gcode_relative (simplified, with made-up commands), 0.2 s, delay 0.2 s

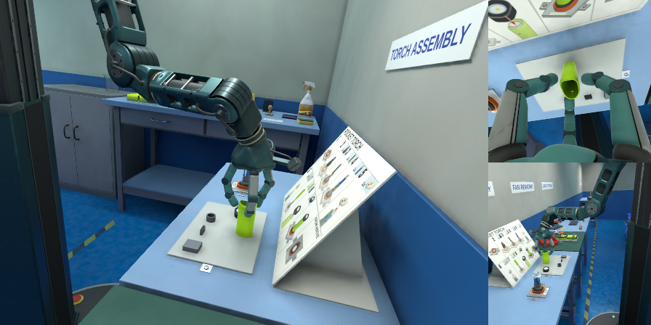R 406 -264 83, 0 0 -100, -96 -29 0, 45, tips 0 -31 152, 26 15 152, -27 15 153. Base. Camera 197 -768 361, 34 89 -31, 94 -32 11

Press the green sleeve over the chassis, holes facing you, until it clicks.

G91 G1 X0.2 Y-0.2 Z-1.7 A0.0 B0.0 C0.0 S44.8
